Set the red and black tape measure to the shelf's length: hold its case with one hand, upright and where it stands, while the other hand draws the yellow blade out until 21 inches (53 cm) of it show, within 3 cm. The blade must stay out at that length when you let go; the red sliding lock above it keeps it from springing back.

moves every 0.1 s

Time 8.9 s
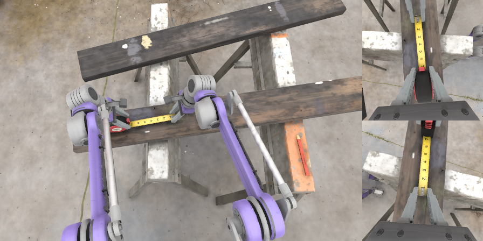C570 R494744340461592493483500599023e543660247 L450735332533594505516499401035e457642235

R551500508501501494500
R551500509501500493500
R550501509501500492500
R550501509502500492500
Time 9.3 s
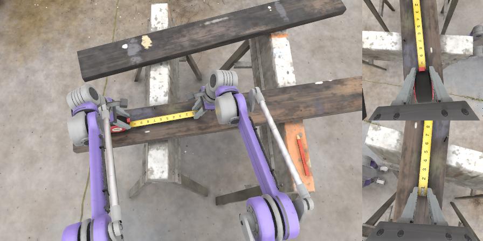C570 R515744343469595494483500599024e550658248 L450735332533594505516499401035e457642235

R550500508502501492500
R550500508501501492500
R550501509501500492500
R550501509502500493500
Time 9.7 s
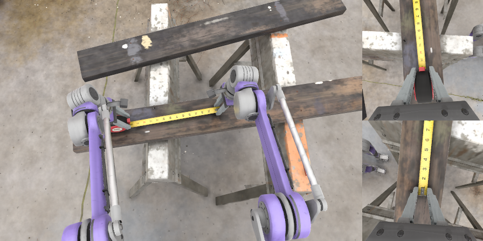C570 R537744347479598496483500599024e556658248 L450736332533594505516499401035e457642235

R550501508502500493500
R550500508501501493500
R549500509501500494500
R549500509501500495500
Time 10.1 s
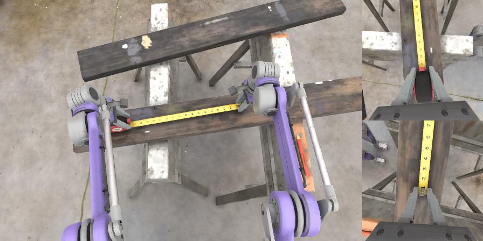C570 R559744351487599498483500599023e563661250 L451736332533594505516499401035e457642235

R548501508501501495500
R543501507501501496500
R535500506
R526500504501500498500
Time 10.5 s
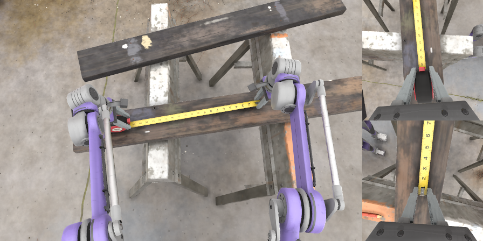C570 R576744353490600498483500599023e570668252 L450736332533594505516499401035e457642235

R518500503
R509501502
hold
hold
hold
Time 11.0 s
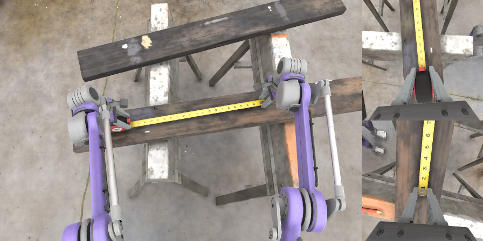C570 R579744354491600499483500599023e572670252 L451736332533594505516499401035e457642235

L499500500499499506509
L500501500498499514500
L501503500497499518500
L502504500497500517500
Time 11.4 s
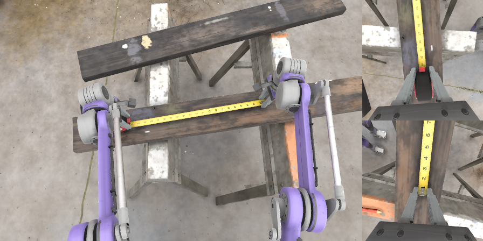C570 R579744354491600499483500599023e572670252 L451736332517599503517500401035e461640235

R500499500 L504507500497500514500
L505508500498500511500
L505508501499500507500
L506506501499500502497
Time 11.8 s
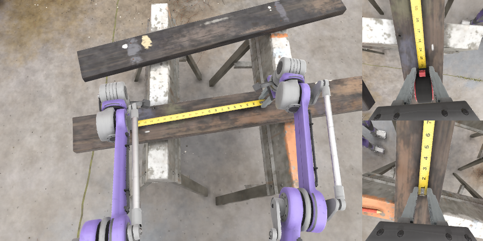C570 R579744354491600499483500599023e572670252 L452739332500600500517500401034e466641236

L503504501500500500496
L501501500500500500500
L501500500500500500497
hold
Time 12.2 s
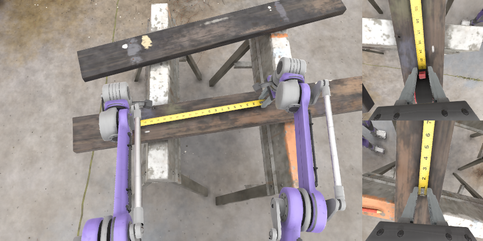C570 R579744354491600499483500599023e572670252 L453740332500600500517500401027e466641237

L500500500500500500497
hold
R500500500 L500500500500500500476
hold
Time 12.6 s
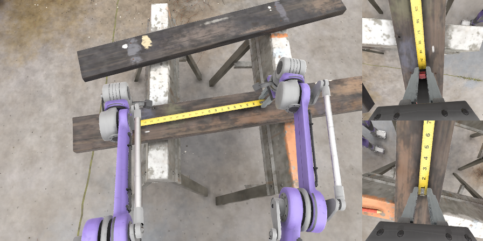C570 R579744354491600499483500599023e572670252 L453740332500600500517500401016e466641237

hold
hold
L500505500
L500509500
L500511500
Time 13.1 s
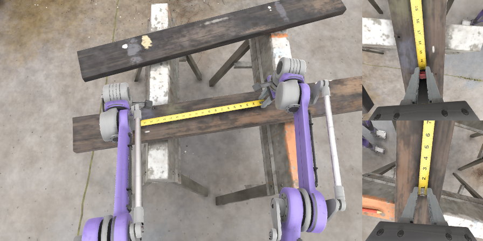C570 R579744354491600499483500599023e572670252 L453742332500600500517500401015e466642237

L500508500
L500505500
hold
hold
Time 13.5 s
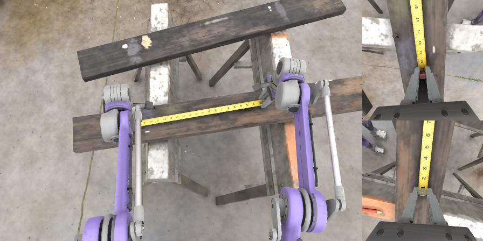C570 R579744354491600499483500599023e572670252 L453743332500600500517500401015e466642237

R501500501500500500521 L500503500500500500529
hold
hold
hold
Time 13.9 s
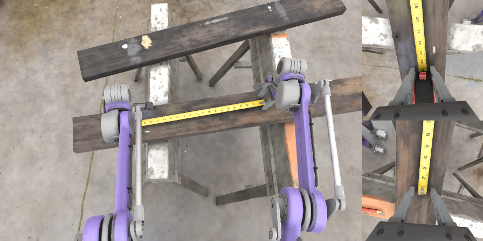C570 R579744354491600499483500599044e572670252 L453744332500600500517500401044e466643238

hold
L500500500
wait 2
R500488499502500500500 L500488500502500500500
R500476498504500499500 L500476499504500500500
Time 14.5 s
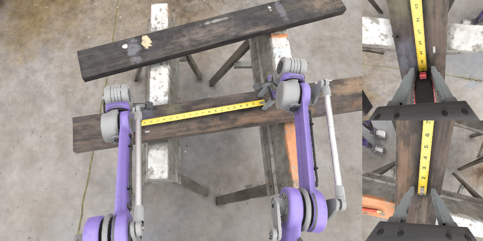C570 R579742354491600500483499599044e572668251 L453742333500600501517501401044e466641237

R500467495508501498500 L501468494509500501500
R500464492513501497500 L501465491513500502500
R500464486516501496500 L502464486516500502500
R499467481516501496500 L502467481517500502500
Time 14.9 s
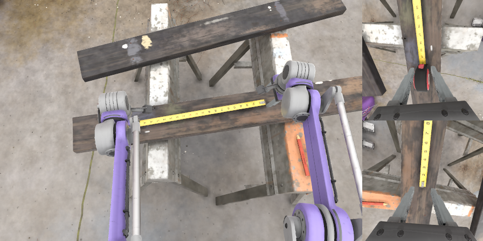C570 R579728351496598517484482597044e569642239 L454727329498598518517519403044e468626223

R498471480515502496500 L502472480515500502500
R498476482513501497500 L502476483513500502500
R498482488509501498500 L502481488510500501500
R499488493506501499500 L501487493506500500500
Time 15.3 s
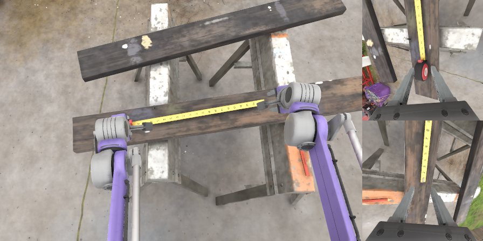C570 R579717343501593536485464592044e567625223 L455716321495592538516538409044e470615205

R500493497503500499500 L500494497503500500500
L500498500
hold
L500500500
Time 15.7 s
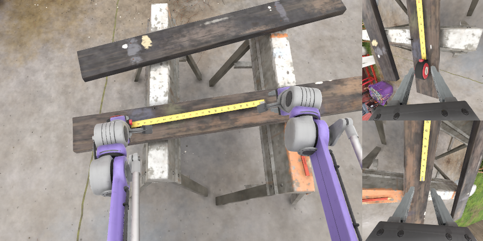C570 R579715342502592539484462591044e566623221 L455714321495591540516541410044e471614203

hold
hold
hold
hold
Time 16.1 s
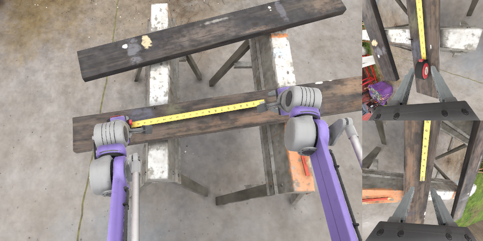C570 R579715342502592539484462591044e566623221 L455714320495591540516541410044e471614203

hold
hold
hold
hold
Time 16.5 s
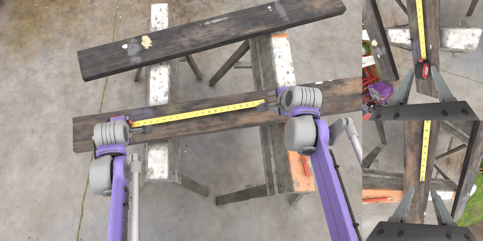C570 R579715342502592539484462591044e566623221 L455714320495591540516541410044e471614203

done
